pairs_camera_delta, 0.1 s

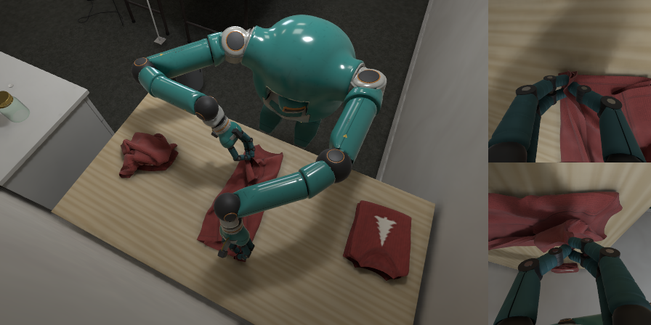R 14 -24 976, 54 59 60, 42 -81 41, 0, tips 0 -6 144, 12 6 145, -12 5 145. L -16 278 874, 11 71 70, -89 -25 39, 0, tips 0 6 143, 12 -8 144, -12 -8 145. Base. Camera 950, 1 -44 -90

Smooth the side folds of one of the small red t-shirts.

R: position x=-8 y=+6 z=+21 rotation rx=-0.7 ry=+4.3 rz=-0.5 thumb thumb_x=+0 thumb_y=+6 thumb_z=-2 index index_x=+0 index_y=-6 index_z=-2 middle middle_x=+0 middle_y=-5 middle_z=-2 | L: position x=-5 y=+1 z=+6 rotation rx=-1.5 ry=+1.9 rz=-0.9 thumb thumb_x=+0 thumb_y=-5 thumb_z=-2 index index_x=+0 index_y=+4 index_z=-1 middle middle_x=+0 middle_y=+4 middle_z=-1 | base forward=+0 left=+0 turn_left=+0.0
